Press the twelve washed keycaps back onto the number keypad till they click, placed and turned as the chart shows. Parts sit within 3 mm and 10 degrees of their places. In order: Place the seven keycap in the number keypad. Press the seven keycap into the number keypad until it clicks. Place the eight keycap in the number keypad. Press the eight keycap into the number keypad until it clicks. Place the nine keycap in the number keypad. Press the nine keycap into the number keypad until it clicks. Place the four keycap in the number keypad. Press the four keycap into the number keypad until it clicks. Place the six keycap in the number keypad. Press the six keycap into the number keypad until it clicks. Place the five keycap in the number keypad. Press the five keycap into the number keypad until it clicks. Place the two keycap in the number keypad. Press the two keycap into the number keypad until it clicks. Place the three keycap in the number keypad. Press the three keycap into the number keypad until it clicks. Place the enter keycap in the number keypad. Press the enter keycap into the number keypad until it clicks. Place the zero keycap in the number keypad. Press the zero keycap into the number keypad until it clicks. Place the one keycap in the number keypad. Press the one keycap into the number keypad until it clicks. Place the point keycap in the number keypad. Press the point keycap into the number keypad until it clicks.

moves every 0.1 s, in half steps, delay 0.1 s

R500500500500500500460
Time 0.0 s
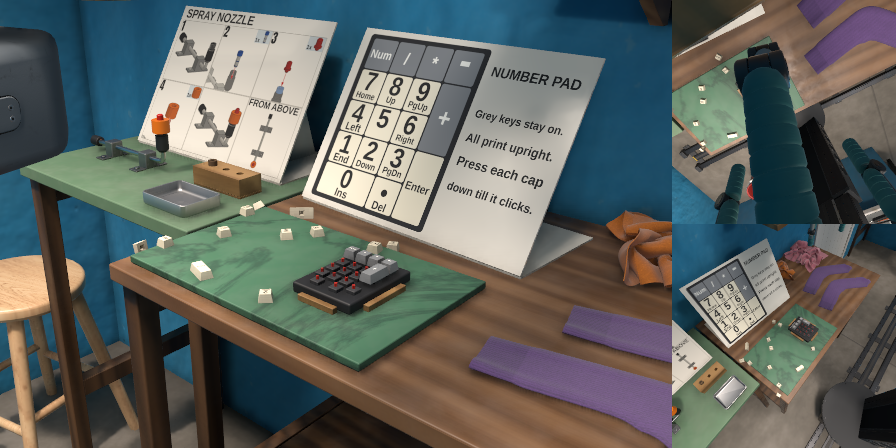C522 R535504445500600500590500455128e492429405

R492508502500500500460
R480520505500502500460
R465538511500502500460
R455556517500502500460
R451566527500502500460
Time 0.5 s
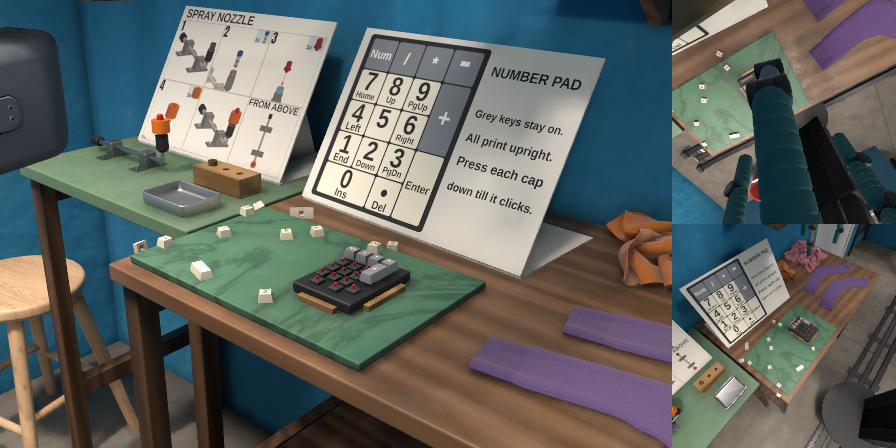C522 R528512447500600500589500454098e489427406

R454570536501502502460
R460574547501502502460
R470574555500502500460
R475574561502502499460
R480574565502502499465
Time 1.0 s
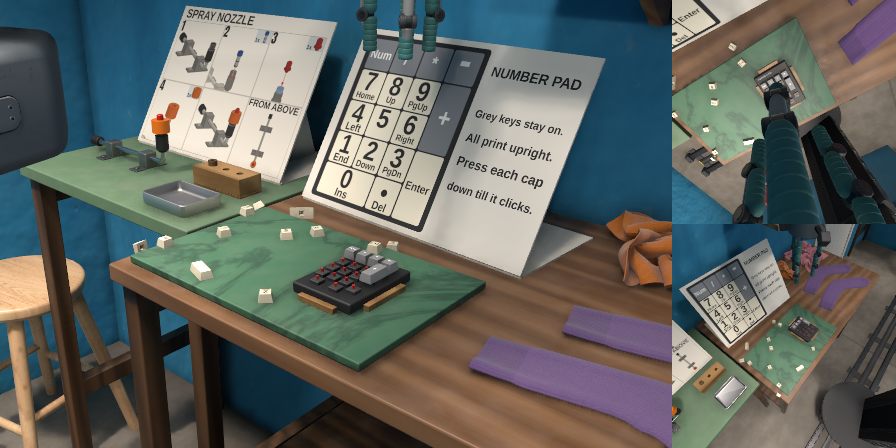C522 R519530459500600499588500453057e488431414

R484570563502502499500
R488566563502504499500
R492554553
R496538537
R500520521
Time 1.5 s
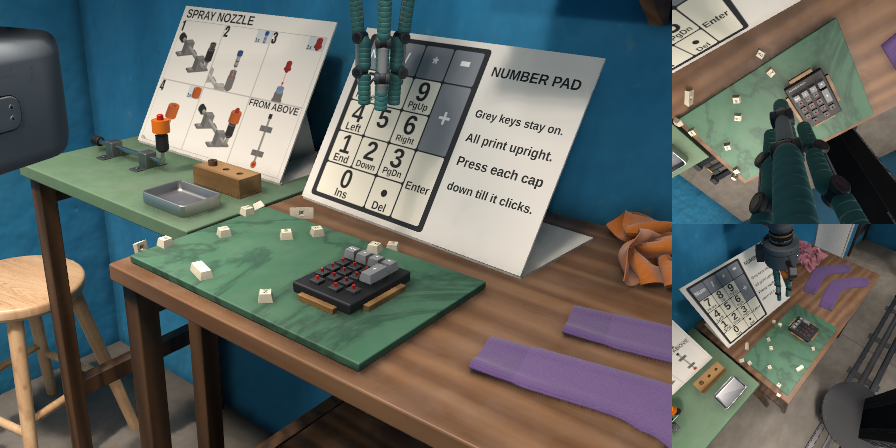C522 R515549475500600499587500450026e490443433

R500506507
hold
hold
hold
R501504502
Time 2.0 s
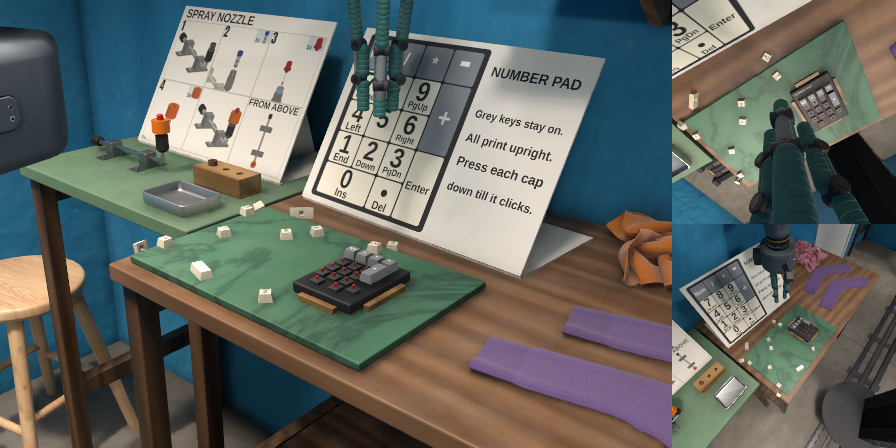C522 R515549476500600500587500450026e490444434

R500514500e502516496
R500526500e502530496
R502536499e502538499
R500546500e502542503
R498548501e502542503
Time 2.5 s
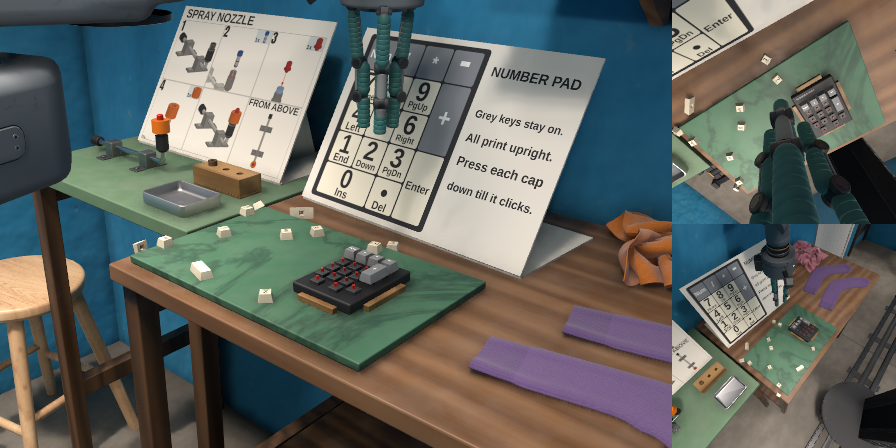C522 R515556476500600500587500451027e490449433

R500538500e501538502
R502534499e500536500
R500538500e500538500
R499536503e500538500
R500534500e500536500
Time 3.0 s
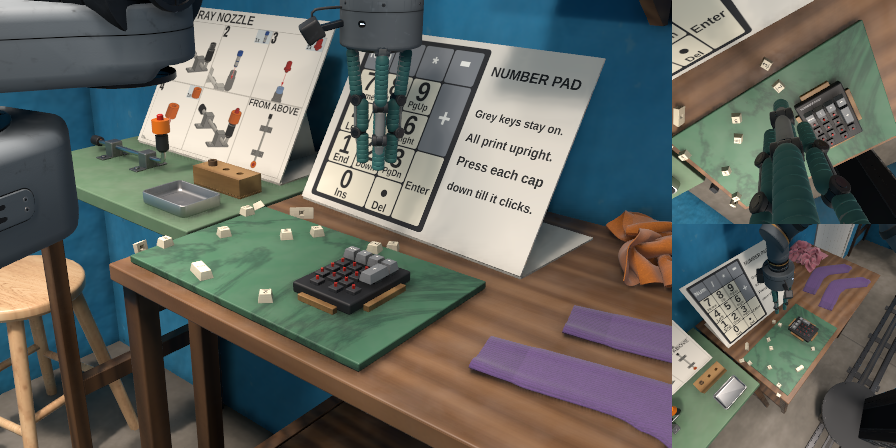C522 R515568476500600500587500451026e490460434

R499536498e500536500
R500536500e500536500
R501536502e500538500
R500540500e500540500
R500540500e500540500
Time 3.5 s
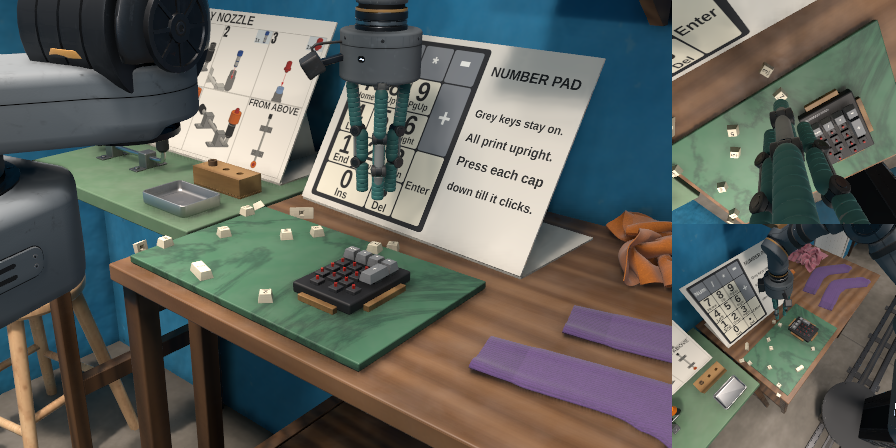C522 R515578476500600500587500451027e490470434

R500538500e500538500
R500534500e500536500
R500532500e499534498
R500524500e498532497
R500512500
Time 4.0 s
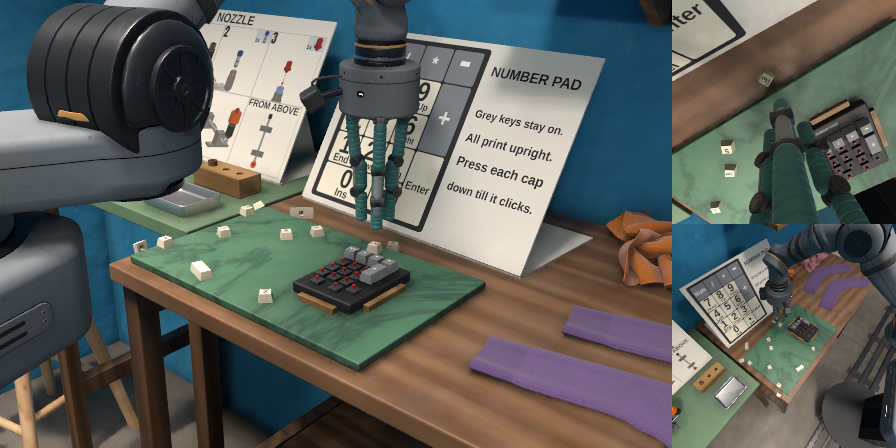C522 R515587476500600500587500451026e490481434

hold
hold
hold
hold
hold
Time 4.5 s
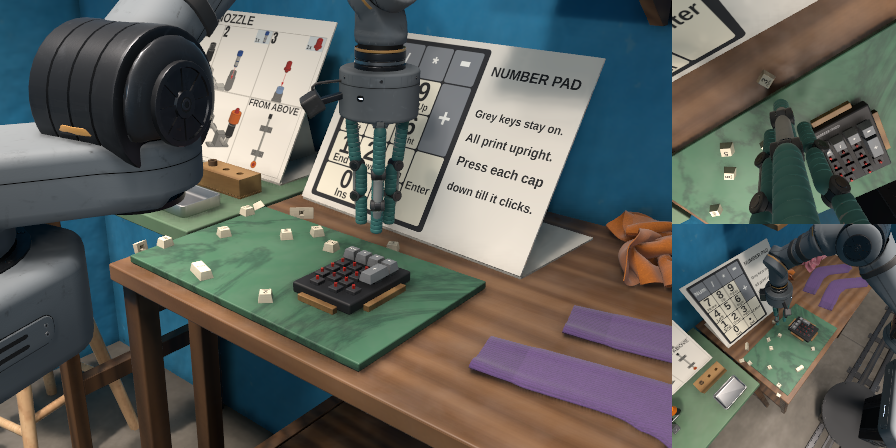C522 R515588476500600500587500451027e490483433

R484494500500502500500
R469488502501504502500
R449492504500506500500
R438498504500508500500
R442508504498506501500
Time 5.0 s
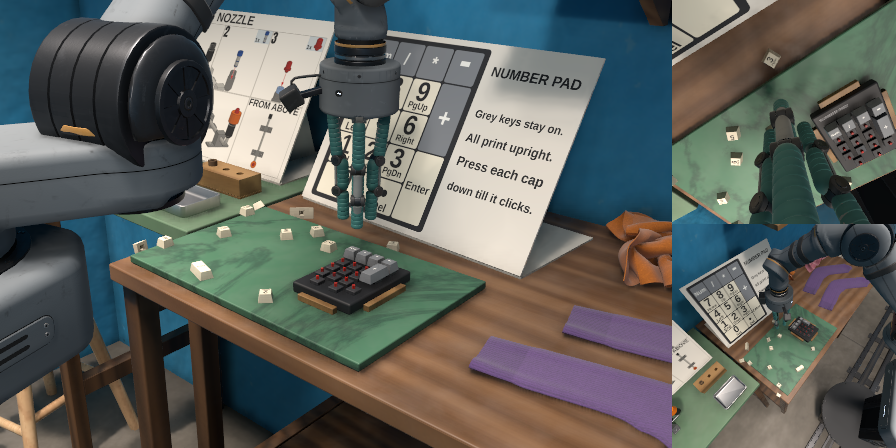C522 R506587477500600500585500448026e486480433

R460512503498504501500
R480510502
hold
hold
hold
R495512503500504500500
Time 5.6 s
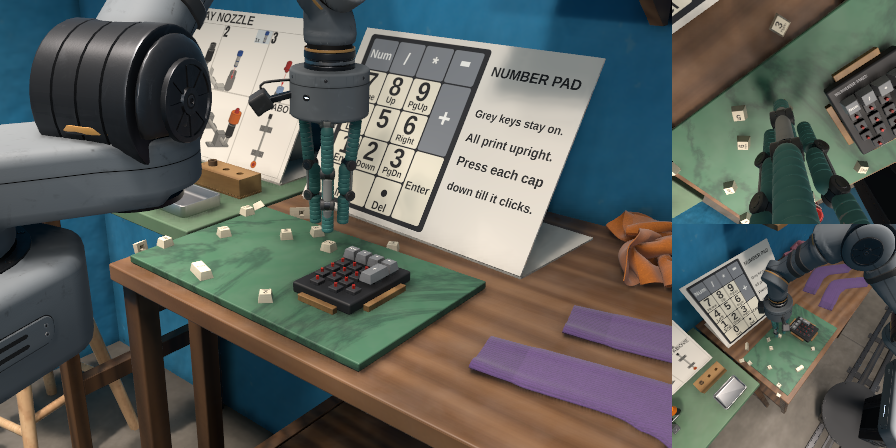C522 R499588477500600500584500445026e481479434

R489526504502506499500
R490530503
R497524502
R500516500
R500512500501500502487
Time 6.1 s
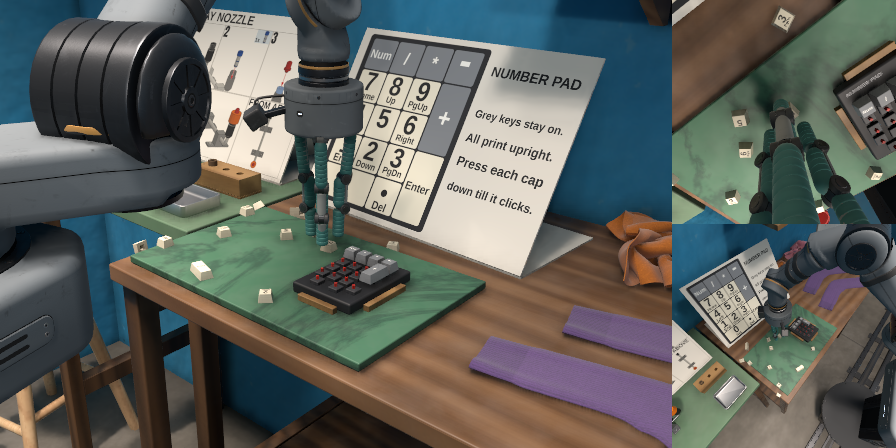C522 R497594478500600500582500443026e481481437

hold
R501502502500500500500
hold
hold
hold
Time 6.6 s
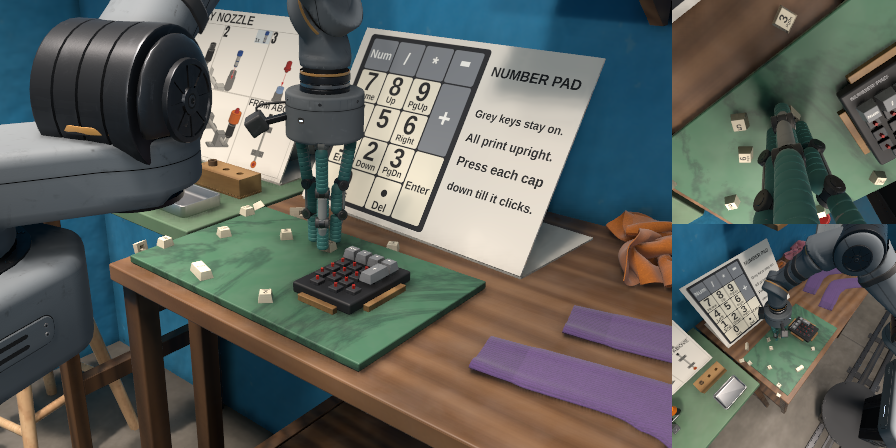C522 R497596478500600501582501443018e482482437

R499488498
R501474497500498500506
R502462487500480500500
R505458476497458499500
R508466463497432499500
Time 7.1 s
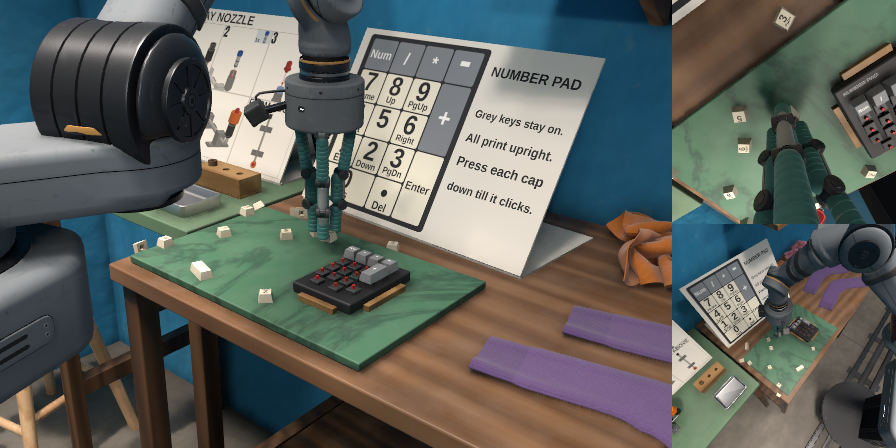C522 R498589476500600501588500452018e481477433

R509482453498414501500
R511494447500406500500
R513498446500404500500
R512500445498404501500
R511502447498406501500
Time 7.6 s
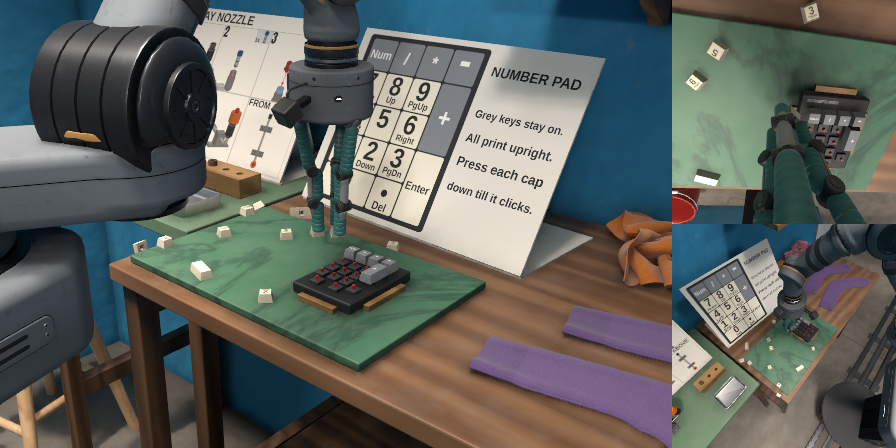C522 R500586464500600501597499524018e482473423

R508506458498424501500
R506508471498446501500
R504506486500472500500
R501502495500490500500
R499500498
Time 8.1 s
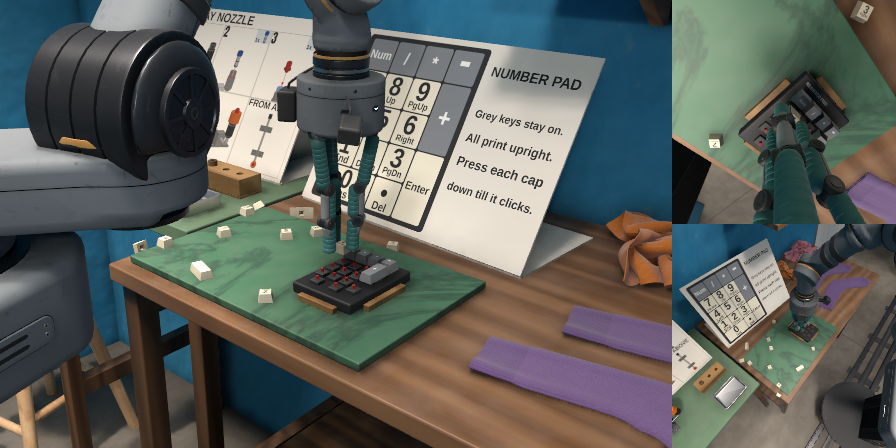C522 R502587455500600500565500576018e484472417

hold
hold
R500504500499504498500
R501506502499506498500
R499508503
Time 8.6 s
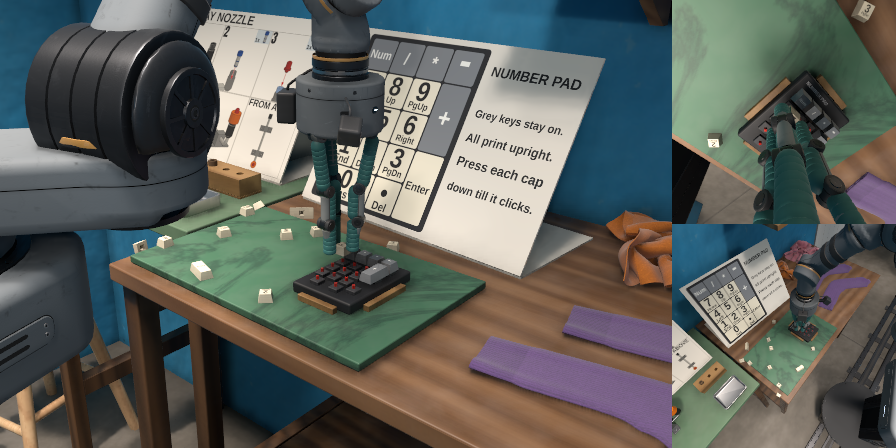C522 R502587454500600500566500575018e484472417

R500508500
R500508500
R500506500500500500510
R500502500500500500509
hold
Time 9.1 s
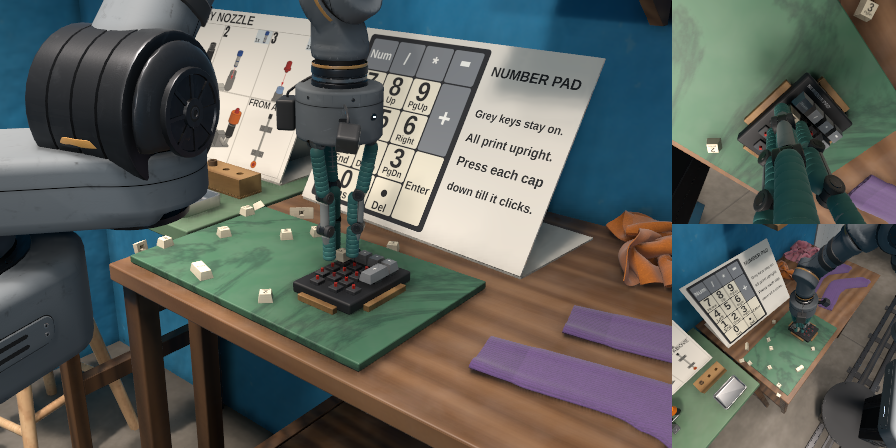C522 R502589455500600499567500575021e484473419

hold
hold
hold
R502496499
R504494495
R513494486497500499500
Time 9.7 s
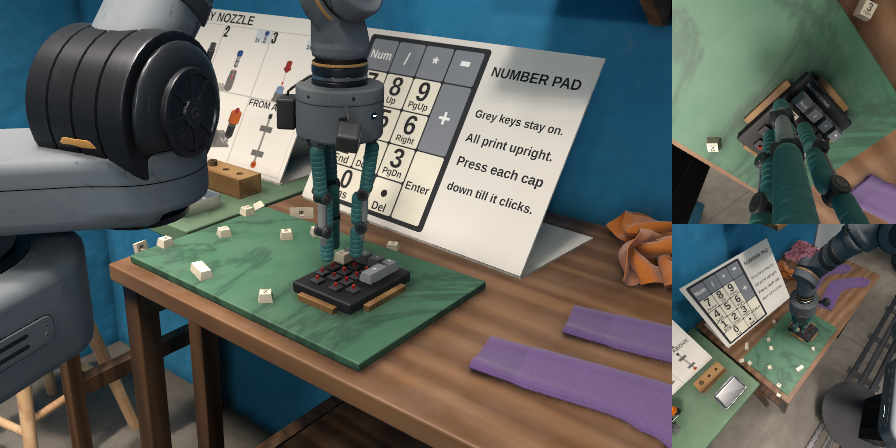C522 R503589454500600499567500575027e484472418

R519498477493500500500
R514504485495500499500
R503510494
R499510498
R499510498
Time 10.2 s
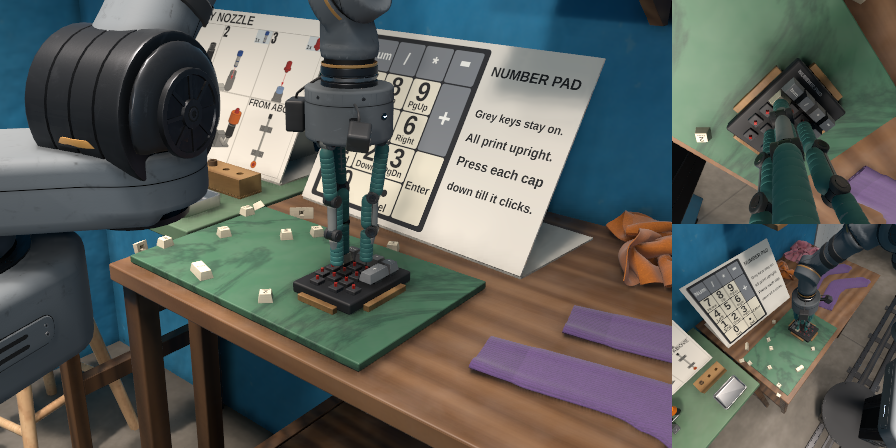C522 R505589451501600497567502575027e486473418

hold
hold
R500496500501500502500
R497486502506504503500
R482484508505514501500e489494481
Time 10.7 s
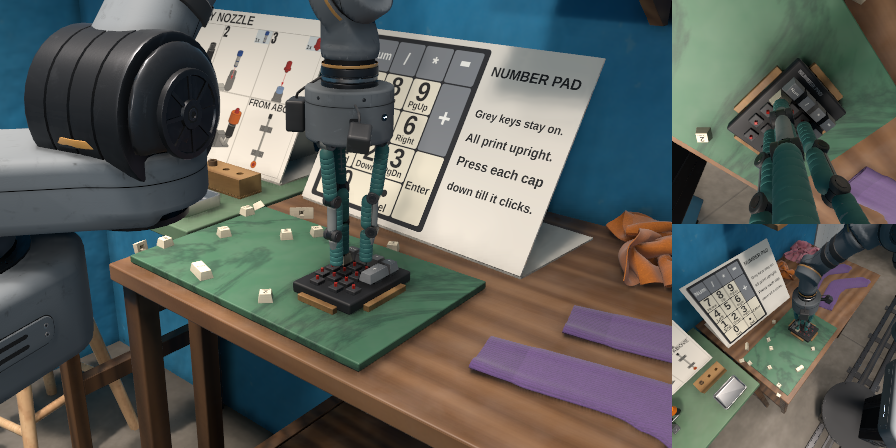C522 R505588451500600498567501574027e486473417

R462488515503526501500e479496500
R437494530500544500500e464492518
R414498543500562500500
R400500547500570500500
R396500547500574500500
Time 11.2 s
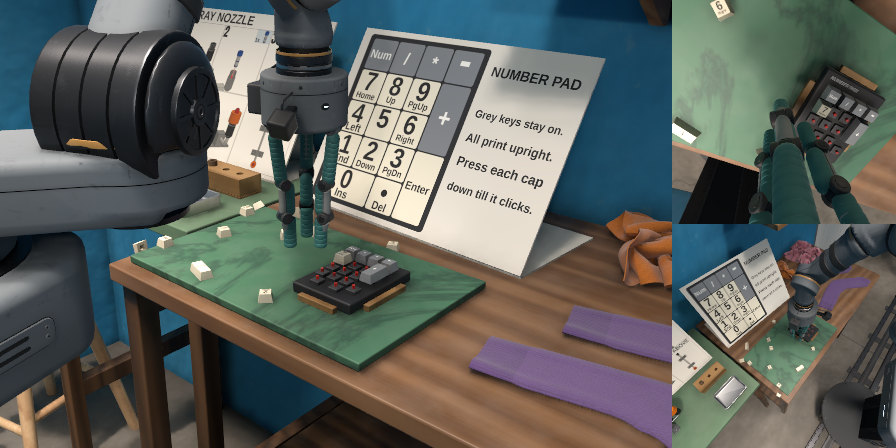C522 R489586459500600500591500542027e478470418

R396500547499576503500
R395500550501576502500
R397500549500576500500
R396500547500576500500
R403500545501572502500
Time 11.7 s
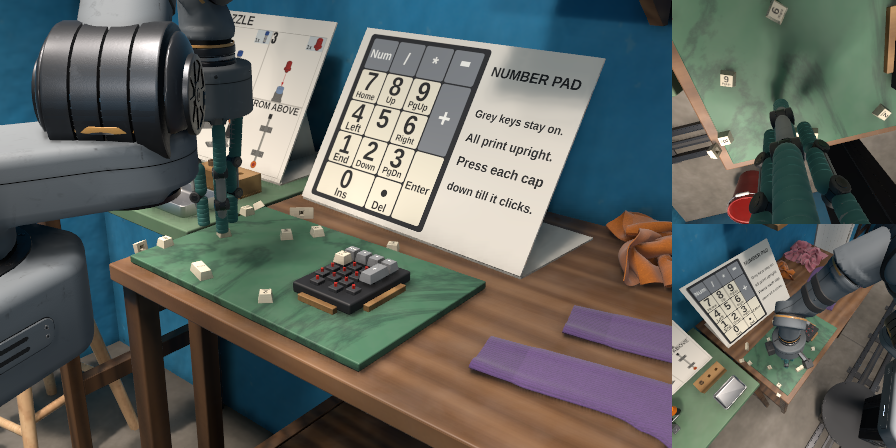C522 R461586472501600500596499473027e462470430

R413502542501564502500
R436508528501548502500
R457514521501532502500
R480510509501516502500
R495502503
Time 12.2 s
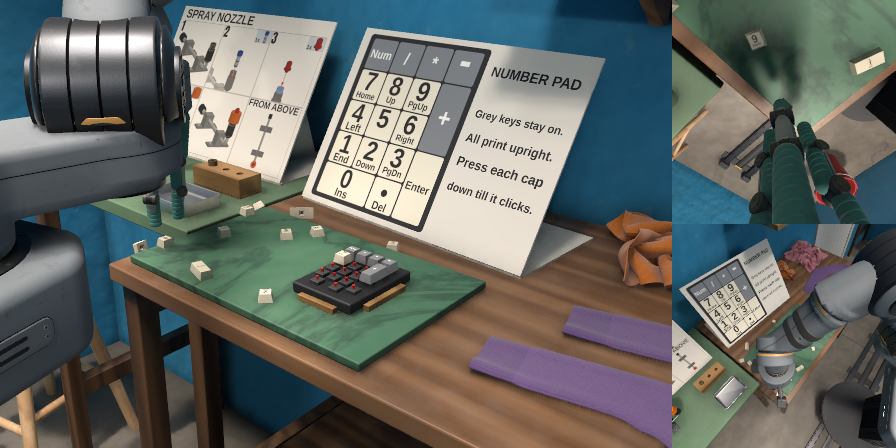C522 R442588480500600500574500433027e449473439

hold
hold
R499514503
R496526505500498500500
R496528505
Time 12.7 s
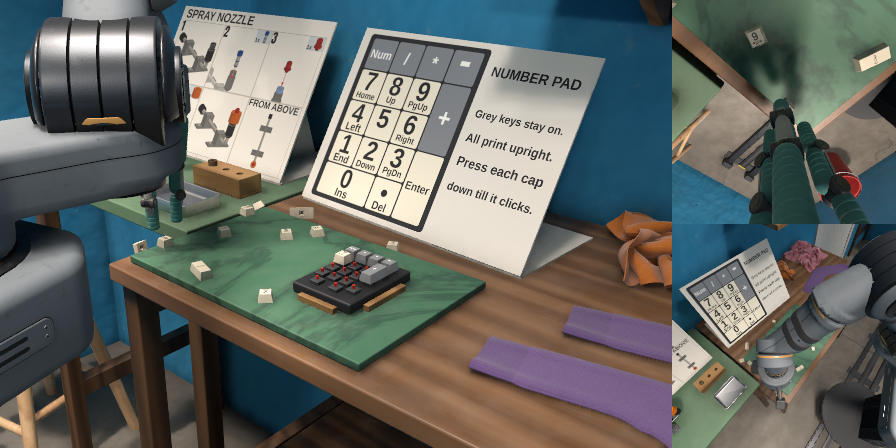C522 R442590481500600500574500432027e449473440

R499524503
R500518500
R500510500502500499487
R500506500
hold
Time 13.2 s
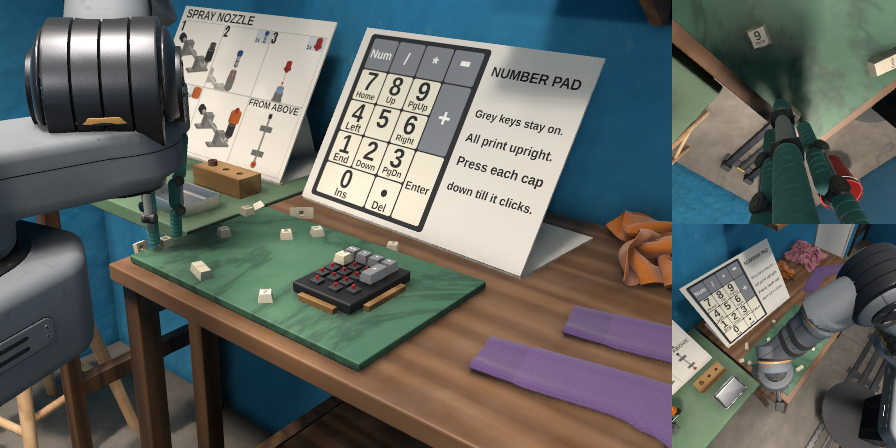C522 R441595481500600500574500433025e448477443

hold
hold
hold
R500488500
R503474498500498500506
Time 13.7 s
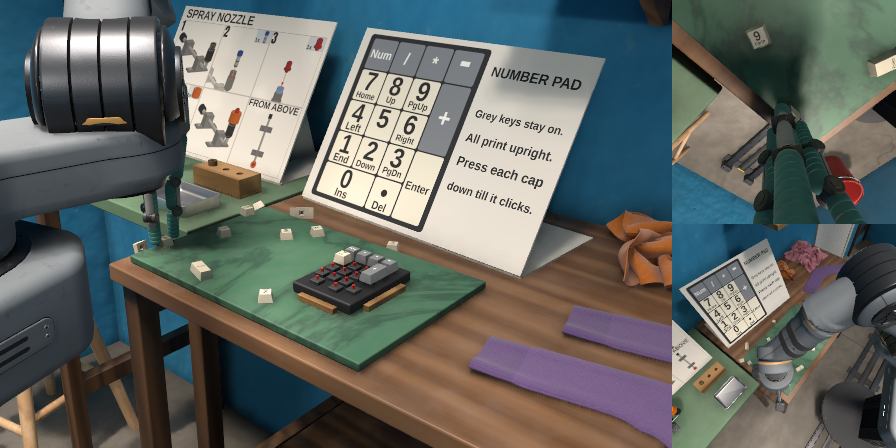C522 R441594481500600501574500433018e448476443

R518462492498486501500
R538456482499472503500
R565468469499456503500
R587482458498440501500
R601492455499428498500
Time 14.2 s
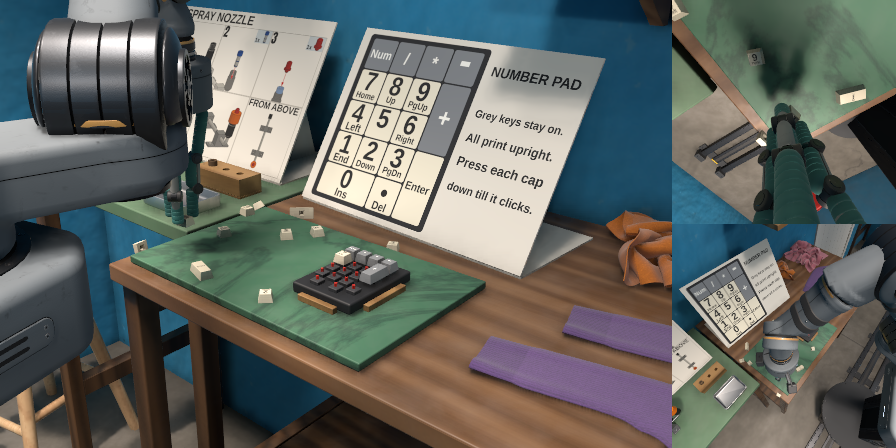C522 R452586476499600501589501455018e454471435

R606498452499424498500
R605500450499424498500
R607500449499424498500e561504457
R608500451499422498500
R604500453500424500500
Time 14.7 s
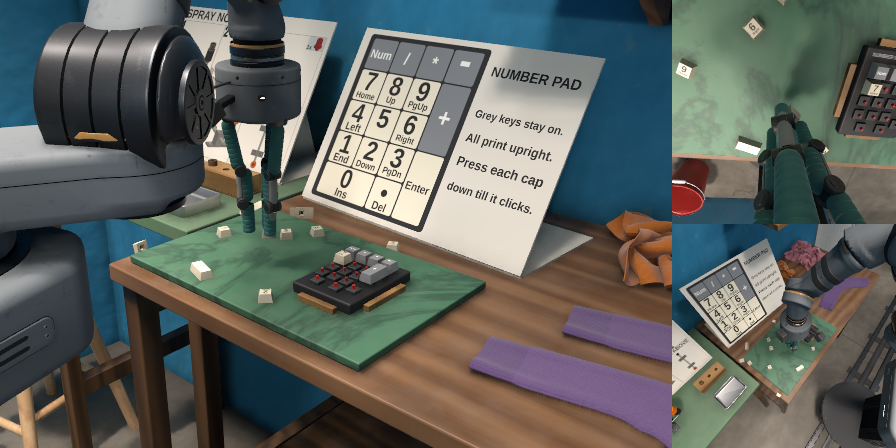C522 R484585461500600500595501531018e474470421

R598502454500430500500
R589502457499436498500
R567504468499450498500
R546508480499466498500
R523506491499484498500
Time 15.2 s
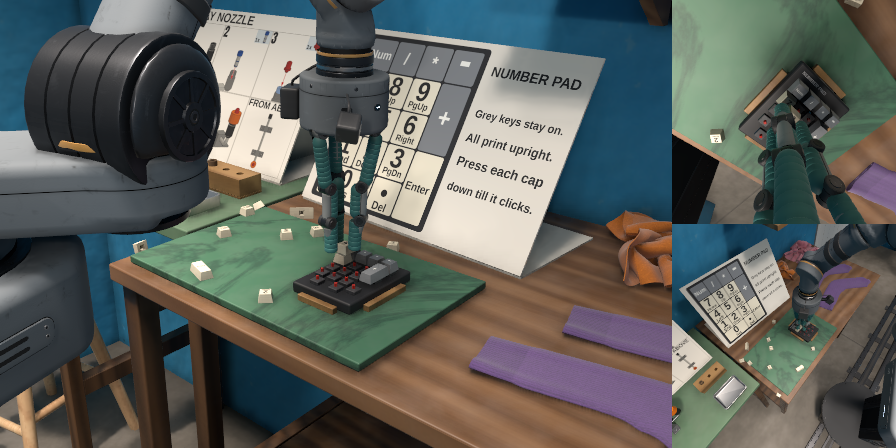C522 R505586451499600499567501575018e486472415

hold
hold
hold
hold
R500502500
R498504501502502499500
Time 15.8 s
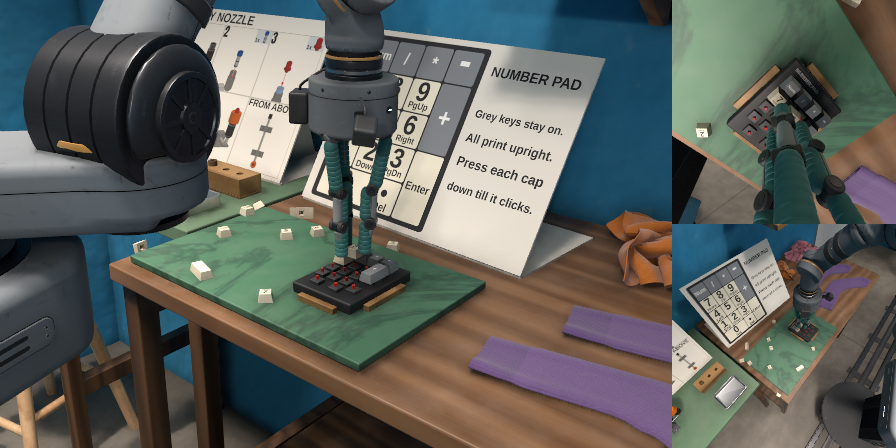C522 R506587451500600499565501576018e486472415

R499506503
R501508502502502499500
R500510500
R500510500
R500506500500500500510
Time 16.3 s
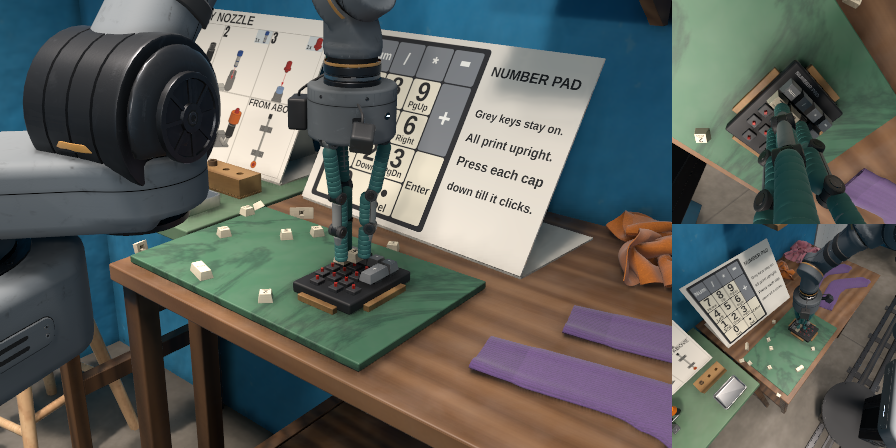C522 R506588451500600500566500575018e486472415

R500502500500500500509
hold
hold
hold
hold
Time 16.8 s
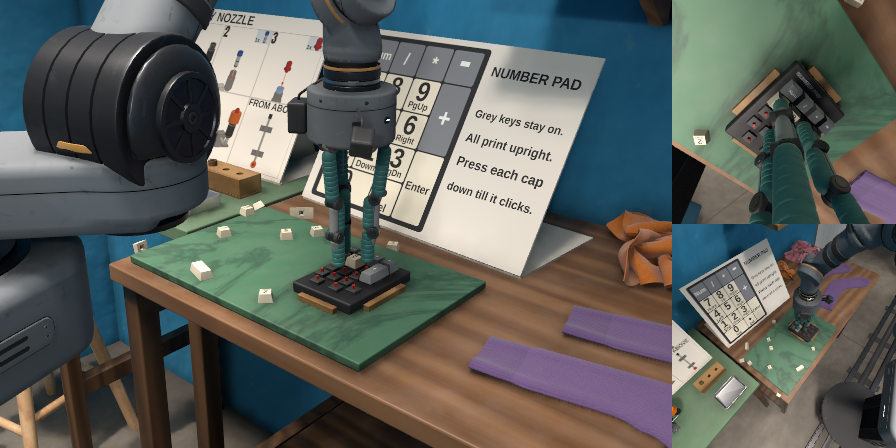C522 R506589451500600500566500575027e486473416

R502498499
R506494494
R514494485496500500500
R519498477490500499500
R514504485
R505510497
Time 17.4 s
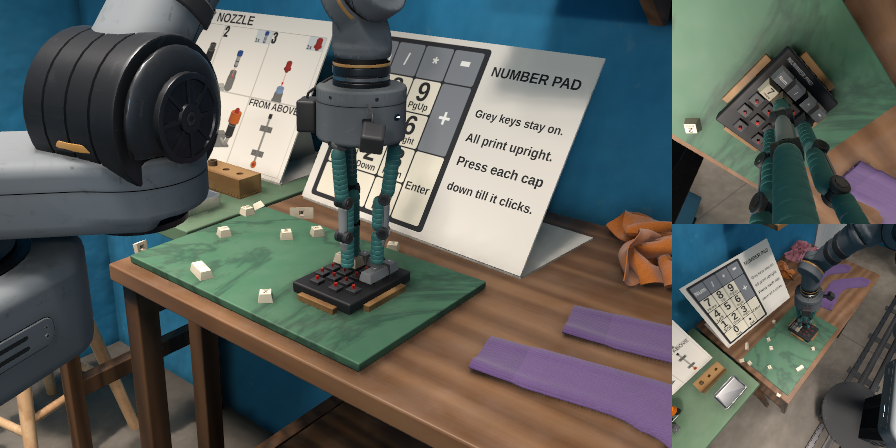C522 R509588448501600496566502575027e487473415

R502510499
R502512499
hold
hold
R502498499503502501500
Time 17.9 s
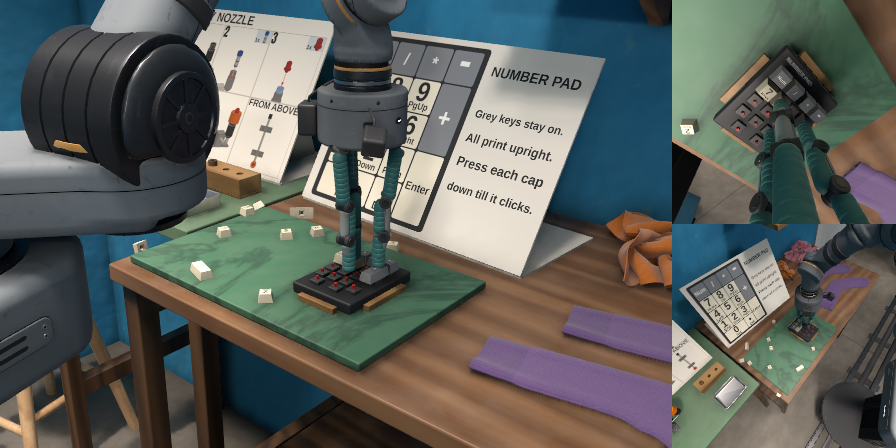C522 R509589448501600497566502575026e488473416

R498486501506502503500
R485482511504504502500
R470488524500506500500
R449496544500510500500
R436500556500514500500
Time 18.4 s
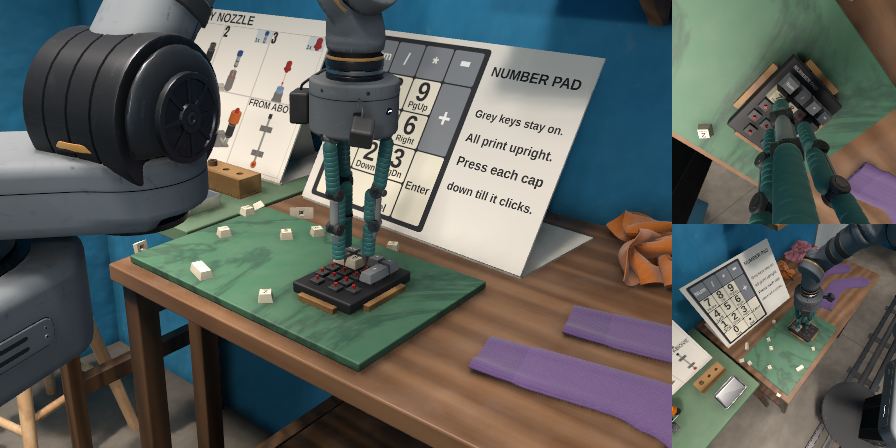C522 R505586452499600500569501572027e486472414

R427500561500516500500
R422500564500518500500
R419500568500518500500
R419500568500518500500
R418500566500518500500
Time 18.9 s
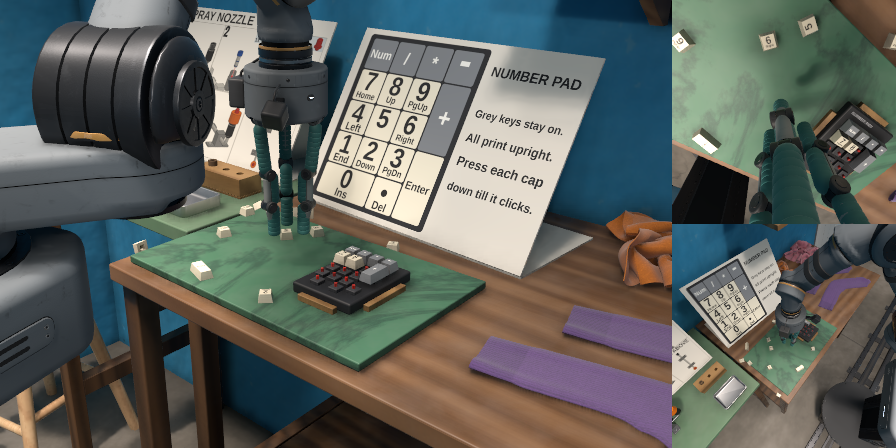C522 R484586469500600499580501560027e475472427

R421500567501516502500
R425500562501516502500e460518539
R434502557503516501500
R450508541503510501500
R468512528501506502500
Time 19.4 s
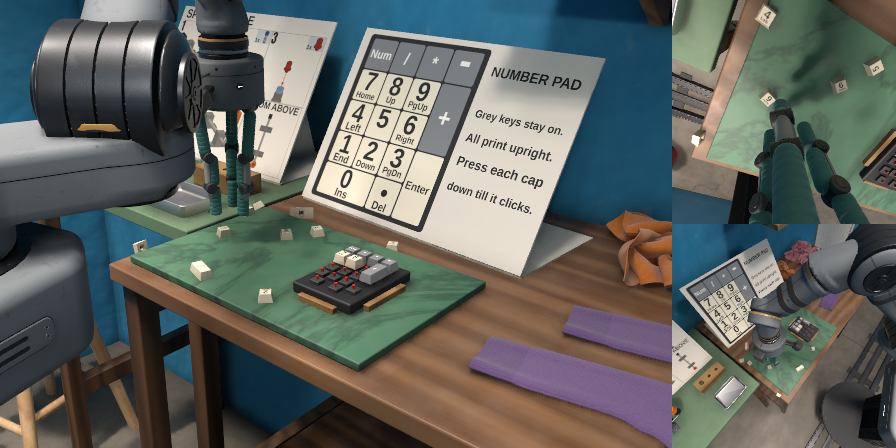C522 R463587487500600500589500546027e461477441

R485510514
hold
R500500500502500499500
hold
R500500500
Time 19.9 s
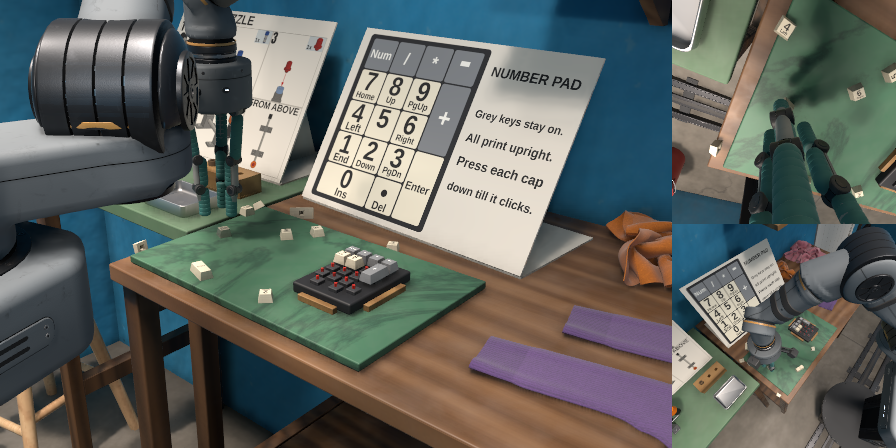C522 R461588488500600500589500545027e460478442

R499502498
R496512498
R495524496
R496528498
R497524499
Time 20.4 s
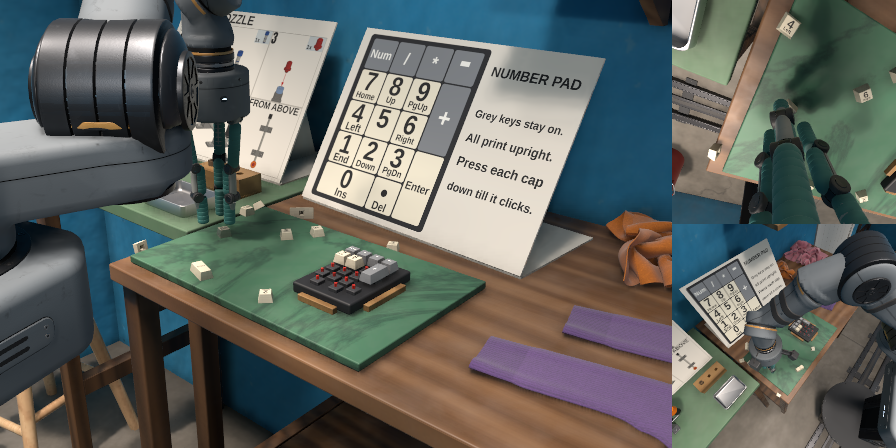C522 R460592488500600500589500545027e460479443

R500516500
R500510500500500500487
R500506500
R500504500
hold
